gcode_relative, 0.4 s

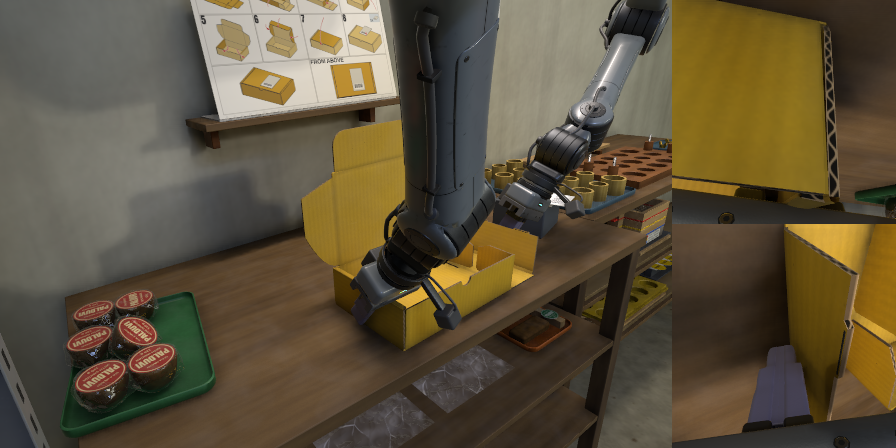R 255 -49 28, 39 32 -86, 12 91 39, 0. L 339 283 24, 57 -13 -81, 26 97 2, 14. Base. Camera 2 729 390, 61 -70 -36, -77 -63 -7

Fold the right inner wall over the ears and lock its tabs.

T1 G91 G1 X2.9 Y10.0 Z23.1 A-0.6 B0.3 C-0.2 S40.0
T2 G91 G1 X0.0 Y0.0 Z0.0 A0.0 B0.0 C0.0 S10.6
